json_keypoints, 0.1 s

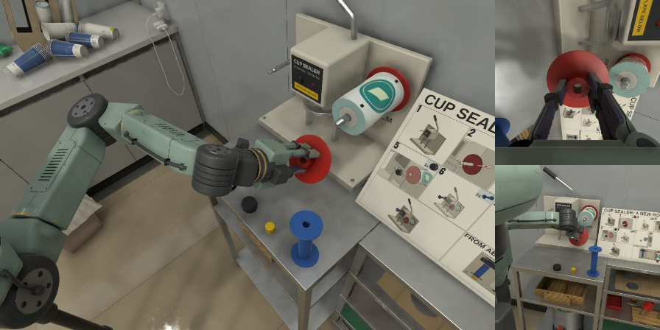R 803 -79 957, 82 3 -57, 57 2 82, 36. Base. Camera 509 -387 1446, 30 59 -75, 81 -58 -13
{"arm": {"points": [704.2, -82.9, 1025.4, 787.3, -79.7, 934.6, 818.7, -78.4, 980.4]}, "base": [0.0, 0.0, 0.000]}

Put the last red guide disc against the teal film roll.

{"arm": {"points": [706.4, -85.8, 1024.2, 805.3, -82.2, 952.5, 824.8, -81.3, 994.4]}, "base": [0.2, 0.0, 0.000]}
